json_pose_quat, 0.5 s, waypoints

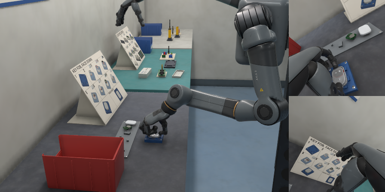R 605 46 1255, 0 0 -100, 100 0 0, 96, tips 17 -13 122, 29 106 124, 6 107 125, -18 107 121. L 419 230 821, 3 -9 -100, -90 -43 2, 21, tips 17 -20 108, 26 -71 109, 6 -44 71, -13 -40 64. Camera -67 1370 1446, 39 -85 -34, -91 -41 -2
{"right": {"position": [0.605, 0.046, 1.255], "rotation": [0.000, -0.707, -0.707, 0.000], "gripper": 0.096, "thumb": [0.017, -0.013, 0.122], "index": [0.029, 0.106, 0.124], "middle": [0.006, 0.107, 0.125], "ring": [-0.018, 0.107, 0.121]}, "left": {"position": [0.419, 0.230, 0.821], "rotation": [0.033, 0.846, -0.531, 0.036], "gripper": 0.021, "thumb": [0.017, -0.020, 0.108], "index": [0.026, -0.071, 0.109], "middle": [0.006, -0.044, 0.071], "ring": [-0.013, -0.040, 0.064]}}

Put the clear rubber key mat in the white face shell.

{"left": {"rotation": [0.033, 0.846, -0.530, 0.037], "gripper": 0.024, "thumb": [0.017, -0.018, 0.108], "index": [0.026, -0.073, 0.109]}}
